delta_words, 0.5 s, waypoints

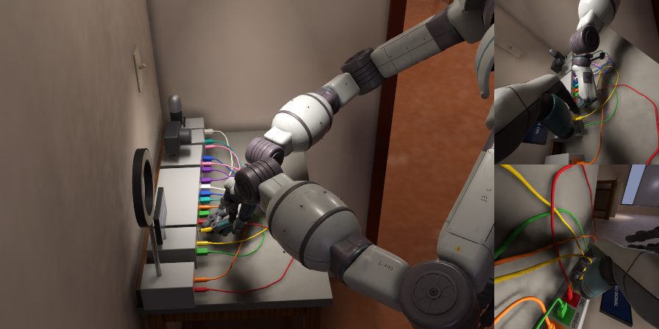R -145 1043 1209, -85 52 -5, 15 16 -98, 0, tips 20 53 150, 31 62 151, 9 55 79. L -66 935 1101, -24 97 0, 28 8 -96, 7, tips 21 -39 153, 24 -78 155, 9 -55 93. Base. Camera 1084, -2 57 82, 100 4 0

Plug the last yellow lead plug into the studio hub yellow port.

R left 3 near 3 tipaway 0 open 1t501498503i493507503m500499514 L left 1 near 1 close 1t500500500i500500500m500500500 B500500500
